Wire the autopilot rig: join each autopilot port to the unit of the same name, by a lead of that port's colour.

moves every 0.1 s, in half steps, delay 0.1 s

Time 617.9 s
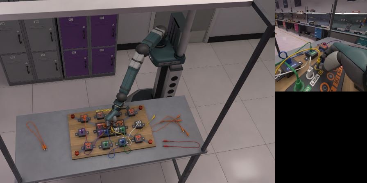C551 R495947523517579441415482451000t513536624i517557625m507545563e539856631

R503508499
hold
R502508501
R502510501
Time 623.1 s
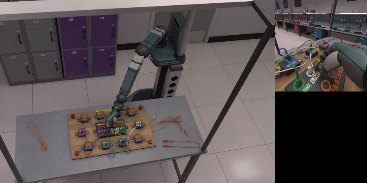C551 R495950523517578440415481451000t515537623i518558625m507545563e539859630

R501506498t503524490i503473488
R499502497t502517494i502480492m500500503
R501500498t501505498i500493497m500499507
R501500498t500496501i497504500m500498508
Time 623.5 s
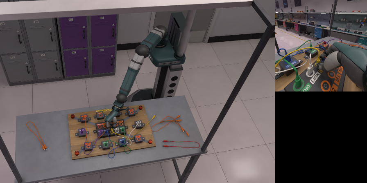C551 R495950523517579441415482451000t515536624i520557626m507544564e539858630

Rt500495501i495505500m500499508
R501500498t500495501i497505500
Ri498503500
Rt500499500i499501500
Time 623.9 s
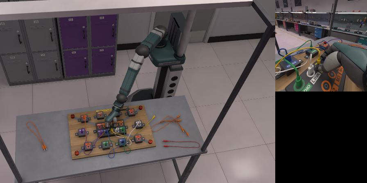C551 R496950523517579441415482451006t515531624i515562625m507543573e539858630

hold
R499498502
R497486512
R493472524500502500500
R494452526
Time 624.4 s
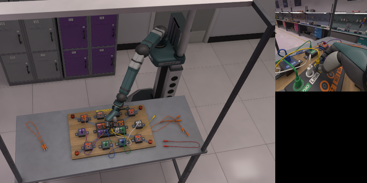C551 R495948524516579441414482452007t515531624i515563625m507543574e539856630

R494436522502502501500
R495424516505496507500
R498424511509492512500t500494500i500506500
R501434503511488516500
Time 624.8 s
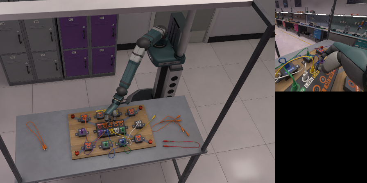C551 R494934529514581443416480450007t515531624i515563625m507543574e539844634

R501448498512486519500
R502464497511488516500
R501476498508492510500
R500490500504496505500
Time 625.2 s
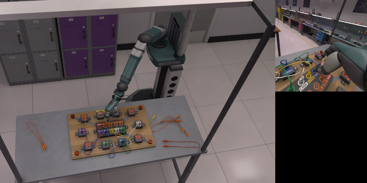C551 R494925529510586450423475441015t515525624i515569625m507543574e541836637

R500496500
hold
hold
B504500502
B516500505
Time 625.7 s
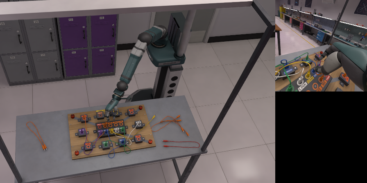C551 R494924529509587451424474440016t515525624i515569625m507543574e541835637

B528500508
B531500511
B521500510
B512500507
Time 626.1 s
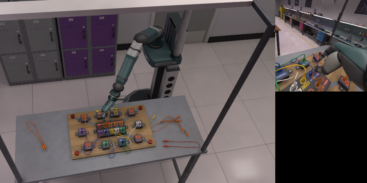C551 R486924525510587451424475440016t515525624i515569625m507543574e533835634

B516500502
B530500499
B545500500
B554500501
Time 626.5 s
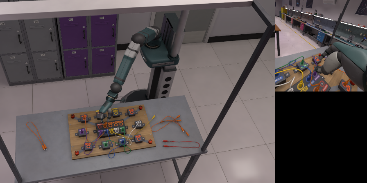C551 R481923523510587451425474439016t515525624i515569625m507543574e526835632

B556501501
B550501502
B538501500
B523500499
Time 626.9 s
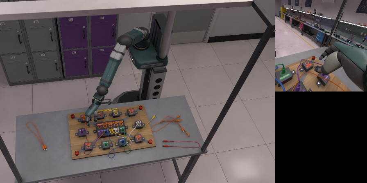C551 R460924516510587452425475439016t515525624i515569625m507543574e505835625

B511500498
B514500497
B525500494
B531500494
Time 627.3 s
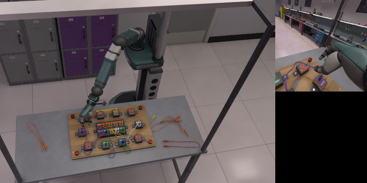C551 R453923514510587451425474439016t515525624i515569625m507543574e497835623

B523500496
hold
hold
hold
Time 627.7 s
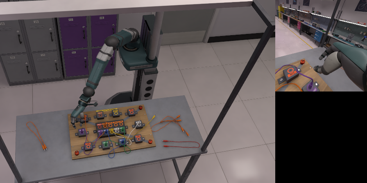C551 R440924512510587451424475440016t515525624i515569625m507543574e487835621

hold
hold
hold
hold
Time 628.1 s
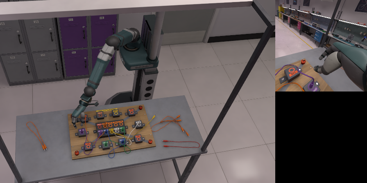C551 R441924512510587451425474440016t515525624i515569625m507543574e488835621

hold
R513502505502496504500
R532504512505492507500
R560506521507484511500
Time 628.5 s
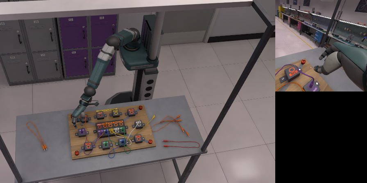C551 R442924513509587452425474439016t515525624i515569625m507543574e488835621

R580510530510478515500
R593510536512474519500
R598510534513472521500
R598508534511470520500
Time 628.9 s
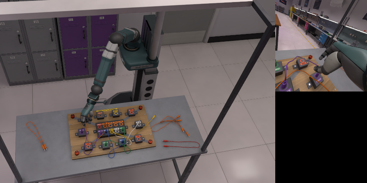C551 R457926519506591459438471427016t515525624i515569625m507543574e494828623

R598506534511470520500
R598504534511470520500
R598504534509470519500
R595502535509470519500
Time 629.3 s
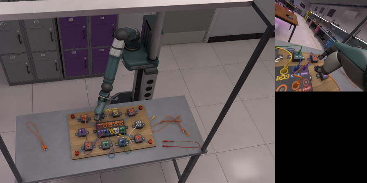C551 R476928527499594467460469414016t515525624i515569625m507543574e502820625

R594502534509470519500
R592502533509470519500
R592504533508470518500
R592502533507468520500
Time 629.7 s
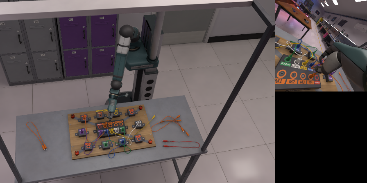C551 R495928534492596472485471406016t515525624i515569625m507543574e510815628

R589502534505468519500
R589502534505468519500
R587502533506468517500
R587500533503468518500
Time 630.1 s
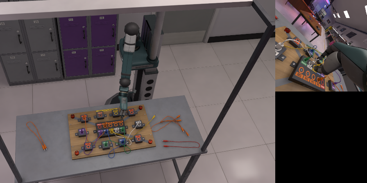C551 R513929542484595472511474404016t515525624i515569625m507543574e518811631

R585500533503468518500
R585500533503468518500
R585502533502468517500
R585506533502468517500
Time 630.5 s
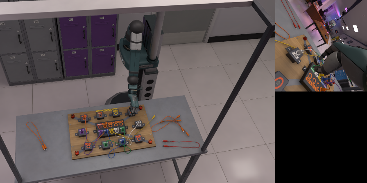C551 R530929548478593470536479409016t515525624i515569625m507543574e525808634

R583510532502468517500
R580520533500468516500
R580530533499466518500
R580542533499466518500
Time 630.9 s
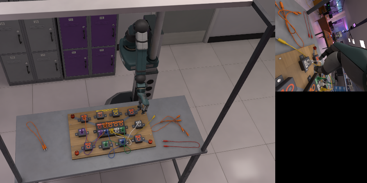C551 R546931555474590465559486420016t515525624i515569625m507543574e532808635

R580552533498468515500
R576560533499470513500
R571566530498474511500
R559566525499480506500
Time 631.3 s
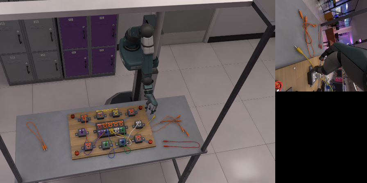C551 R562941562472586457577493437016t515525624i515569625m507543574e542814631

R546560520498486503500
R533546515500492500500
R523530509500496500500
hold
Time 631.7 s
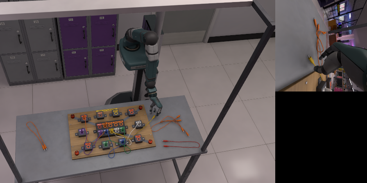C551 R572954565474585454584496446016t515525624i515569625m507543574e549824626

hold
R502500501
R501500503500500500500
R502502501t500501500i500499500
R501510498494494503500t500505499i500495499
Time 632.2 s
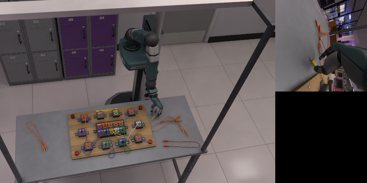C551 R573955566475585453584496446016t515525624i515569625m507543574e551825625

R499520497487490506500t500505500i500495500
R499522497i500495500
R501520498495498501500t500503500i500497500
R500512500
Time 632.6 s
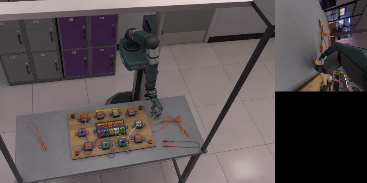C551 R573959565474581448587495450009t515530624i515564625m507543574e552829623

R499508502500500500500t501506498i501494498m500500498
R500504500t500501500i500499500m500501500
R500504500t501504499i501495499m500500499
R500504500t501507498i501493498m500500497
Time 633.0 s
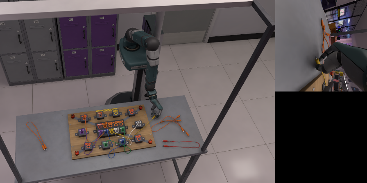C551 R573960565475581447587495451003t515533623i516560624m507543573e552831622

Rt501505499i501494498
Rt502508498i501493498m500500497
Rm500500497
Rt502508498m500500497
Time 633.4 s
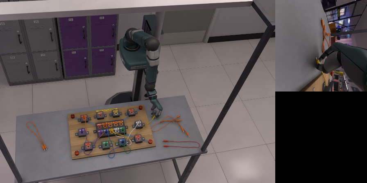C551 R573961565475581447587495451001t514535623i516557624m507543570e552831622

Ri501493498m500500497
Rt502508498m500500497
Rm500500497
R502502501503502499500t502509498i501492498m500500497
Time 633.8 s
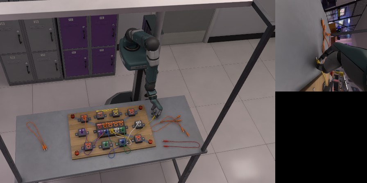C551 R573961565475581447587495451000t514535623i516557624m507544566e552831622

R503498499511508493500
R505496499521516487500i501492497m500501498
R505494499525522485500t503510497i502491497
R506494497526524483500t503507498i501494498
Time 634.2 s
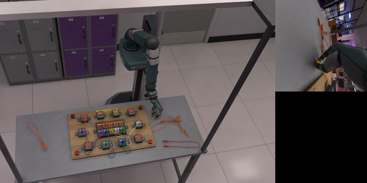C551 R574960565476587457582495443000t514535624i516557625m507544563e552829622

R505496496524526482500t501504499i500497499
R505496496522528483500t501504499m500500502
R505498496522528483500
R503498495520530482500
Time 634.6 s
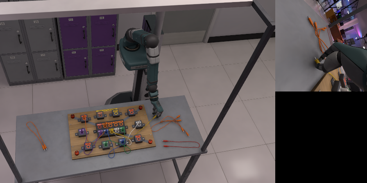C551 R575960565481596477569497428001t515535624i516557625m507544564e550827624

R503498495517530482500
R502498497516530481500
R502500497514530480500
R502500497512530479500m499500501
